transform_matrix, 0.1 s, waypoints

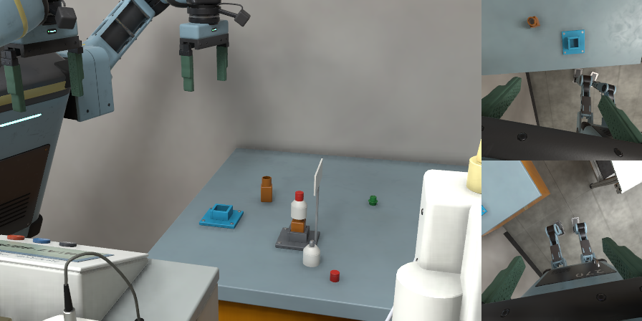R 299 -1 336, 0 0 -100, 0 -100 0, 110. L 350 370 301, 0 0 -100, 0 -100 0, 110. Base. Camera 1072 -630 561, -50 79 -34, 85 53 -1
right matrix: 1.000 0.001 0.000 0.299 0.001 -1.000 0.001 -0.001 0.000 -0.001 -1.000 0.336; gripper: 0.110
left matrix: 1.000 0.001 -0.002 0.350 0.001 -1.000 0.001 0.370 -0.002 -0.001 -1.000 0.301; gripper: 0.110
base: 0.000 0.000 0.000

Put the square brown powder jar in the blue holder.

right matrix: 1.000 0.001 0.001 0.299 0.001 -1.000 0.000 0.000 0.001 0.000 -1.000 0.336
left matrix: 1.000 0.001 0.001 0.350 0.001 -1.000 0.000 0.370 0.001 0.000 -1.000 0.301
base: -0.012 0.010 -0.057
